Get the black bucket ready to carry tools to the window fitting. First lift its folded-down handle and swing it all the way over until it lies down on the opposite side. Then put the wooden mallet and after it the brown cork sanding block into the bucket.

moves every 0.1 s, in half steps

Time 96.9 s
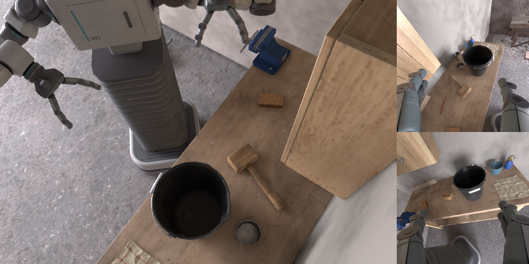C564 R387718381568564465439523424126t500425646i512574647m488574647e273735420 L497698419499558419405524518126t500575645i512426647m488426647e537740501

R498498502 L496498503t500499500i500501500m500501500
L490510502492506503500t500494500i500506500m500506500
L482532501484516511500t500488500i500512500m500512500
L475550486476524516500t500488500i500512500m500512500
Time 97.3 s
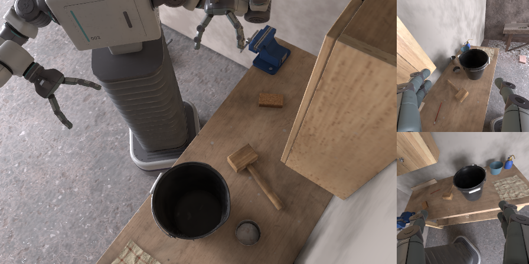C564 R387718381568564465439523424126t500425646i512574647m488574647e273735420 L495702418490551415405521524114t500566646i512435647m488435647e533750501

L470560466476526514500t500490500i500511500m500511500
L469560446482522511500t500493500i500511500m500511500
L470552428487516508500t500495500i500511500m500511500
L470548416492510503500t500495500i500511500m500511500
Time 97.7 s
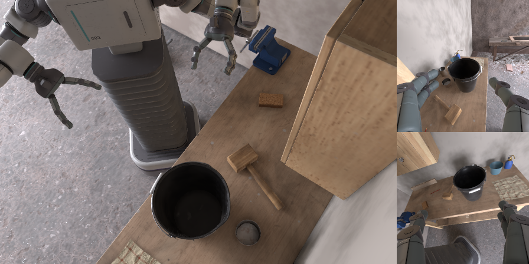C564 R387718381568564465439523424126t500425646i512574647m488574647e273735420 L488715404473539412408517535092t500557646i512448647m488448647e519771502

L470544414498506498500t500494500i500511500m500511500
L470542414503502495500t500493500i500511500m500511500
L468540414507498493500t500492500i500512500m500512500
L464538415509496490500t500491500i500512500m500512500e541448451
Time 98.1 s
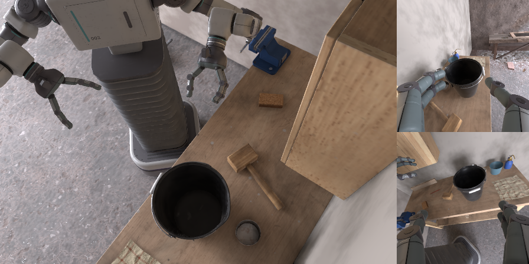C564 R387718381568564465439523424126t500425646i512574647m488574647e273735420 L481724385474543413409520537071t500549646i512461647m488461647e523767498

L462538417510494488500t500491500i500505500m500505500e538444437
L458540418512492486500t500491500i500505500m500505500e534440421
R496498503 L454542420516490485500t500491500e517452404
L451544425517488483500t500500499i500502500m500502500e489476386
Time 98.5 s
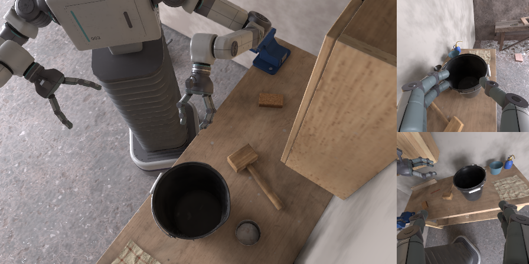C564 R387718381568564465439523424126t500425646i512574647m488574647e273735420 L472734368483553417410525534054t500538646i512467647m488467647e529756482

L446546428519486481500t500493499i500507499m500507499e463496376
L439548435521484478500t500497500i500501500m500501500e445506375
L433548440521482478500t500495500e431504378
L430550447522482476500t500497500e422500385
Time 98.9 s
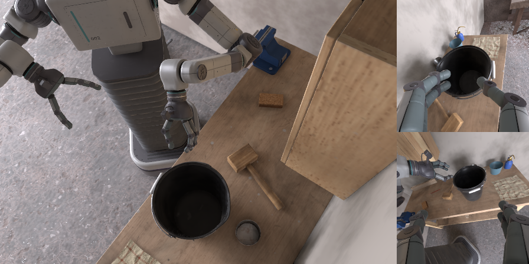C564 R387718381568564465439523424126t500425646i512574647m488574647e273735420 L460746353502566425411534529048t500535646i512469647m488469647e518756456

L425552454522482476500t500498500e425480393
L419554461524480474500i500499500m500499500e432454396
L420556469524480474500e433436402
L425554476522482476500e429438414
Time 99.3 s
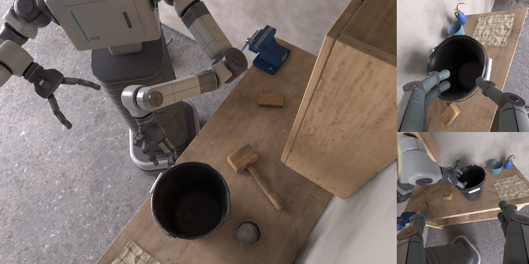C564 R387718381568564465439523424126t500425646i512574647m488574647e273735420 L443759345525576440415547523048t500533646i512468647m488468647e503748434

L430550481521484478500e425444425
L445538487515488481500e434454444
L462526492510490488500e451462461
L479514497507494493500e468474477
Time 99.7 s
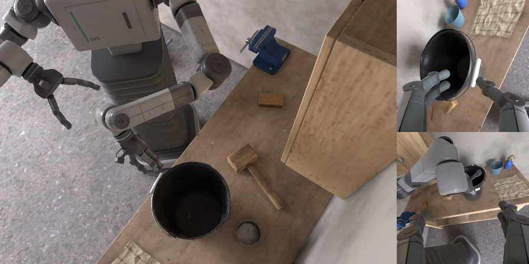C564 R386718381568564465439523424126t500425646i512574647m488574647e273735420 L433766342540578451419555521048t500533646i512468647m488468647e490738421

hold
hold
hold
hold
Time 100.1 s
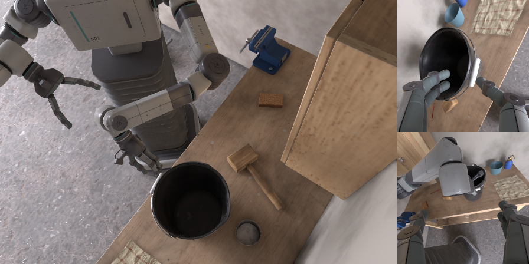C564 R387718381568564465439523424126t500425646i512574647m488574647e273735420 L433767342540578452419555521048t500533646i512468647m488468647e488737420

hold
hold
L501496504
hold
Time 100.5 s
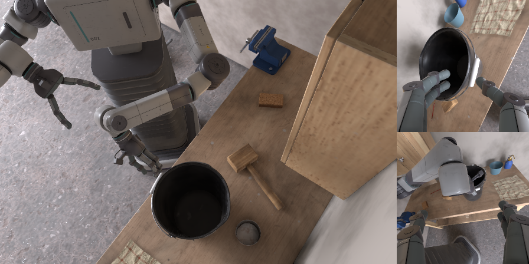C564 R387718381568564465439523424126t500425646i512574647m488574647e273735420 L432767342540578452419555521048t500533646i512468647m488468647e488737420

L503494504
hold
hold
L508518497500500502500e506496501
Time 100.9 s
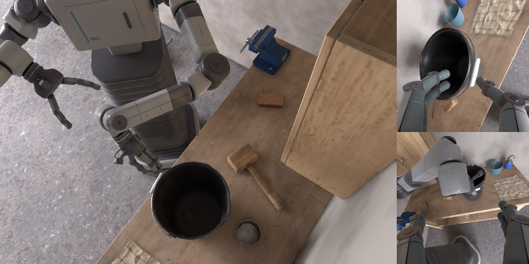C564 R387718381568564465439523424126t500425646i512574647m488574647e273735420 L433767342540578452419555521048t500533646i512468647m488468647e488736420

L511540492e511492502
L514550488e511490502
L510548488e504490499
L508548489e500492498
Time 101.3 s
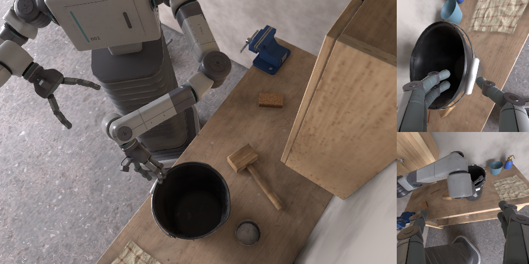C564 R387718381568564465439523424126t500425646i512574647m488574647e273735420 L435778339540578452419554521048t500533646i512468647m488468647e490734420

L506544489e500492498
L506540489e498498498
L511534490
L517520491
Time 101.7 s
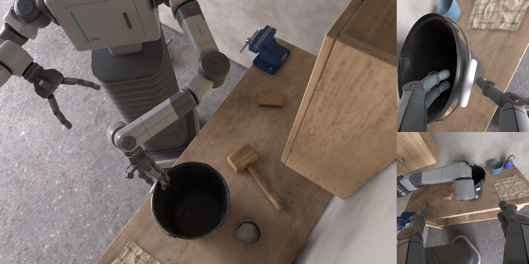C564 R387718381568564465439523424126t500425646i512574647m488574647e273735420 L437786336540578452419554521048t500533646i512468647m488468647e490734420

L521506490
L517484495
L510464500
L507450503
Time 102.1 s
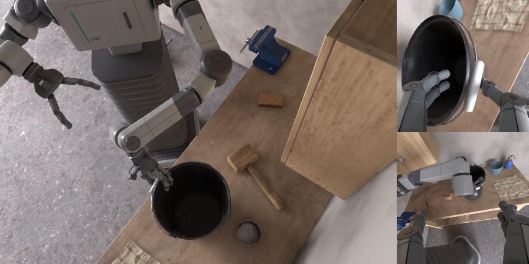C564 R387718381568564465439523424126t500425646i512574647m488574647e273735420 L439783335539578452419554521048t500534646i512468647m488468647e491733420

L505442503498500500500
L506432499
L509428492i500503500m500503500
L518426489499502504500i500506500m500506500
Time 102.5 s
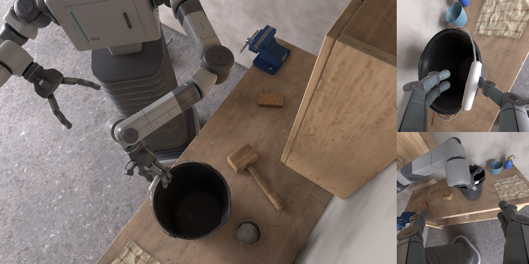C564 R387718381568564465439523424126t500425646i512574647m488574647e273735420 L441769333539578451419554521047t500534646i512469647m488469647e493727420

L528426487497504509500
L542430483498504511500i500506500m500506500
L551434477498502511500i500506500m500506500
L563442473498502511500i500506500m500506500e529488515
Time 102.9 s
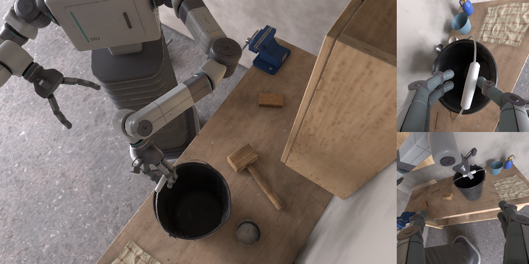C564 R387718381568564465439523424126t500425646i512574647m488574647e273735420 L450754329532580449415548522040t500534646i512477647m488477647e499721422

L568456469495504509500i500506500m500506500e529496517
L577476463495504509500i500506500m500506500
L583492460498502511500i500506500m500506500
L581508460498504511500i500506500m500506500
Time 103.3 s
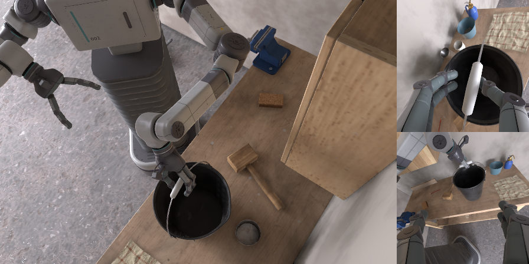C564 R387718381568564465439523424126t500425646i512574647m488574647e273735420 L466751320525581447412542524033t500534646i512484647m488484647e505721426

L577516461495504509500i500506500m500506500
L571526464495504509500i500506500m500506500
L567532467496502511500i500506500m500506500
L570536468496502511500i500506500m500506500
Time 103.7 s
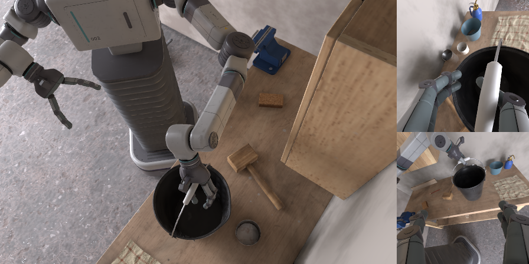C564 R387718381568564465439523424126t500425646i512574647m488574647e273735420 L481757312517581444410536524026t500533646i512490647m488490647e509724429

L568540470497504509500i500506500m500506500
L563546475497504509500t500497500i500502499m500502499
L552550481495504509500t500496500i500502499m500502499
L536546486t500495500i500502500m500502500
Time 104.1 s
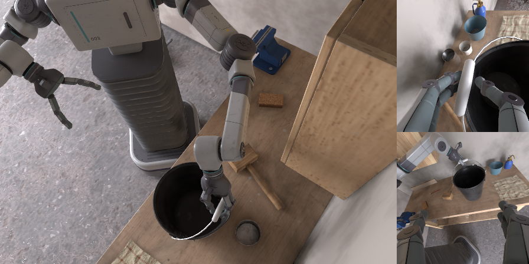C564 R387718381568564465439523424126t500425646i512574647m488574647e273735420 L494768306511581442409531526019t500530646i512494647m488494646e510728431

L525540492498500502500t500491500i500487500m500487500
L513526496t500498500i500480500m500481500
L506516499t500493500i500488500m500488500
L504504499t500501500i500490500m500489500
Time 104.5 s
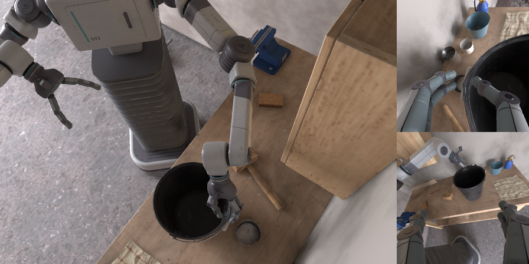C564 R387718381568564465439523424126t500425646i512574647m488574647e273735420 L496774305510581442408530526027t500524646i512480647m488480647e510731431

L504498501t500506500i500490500m500489500
L502494502
Lm500494500
hold
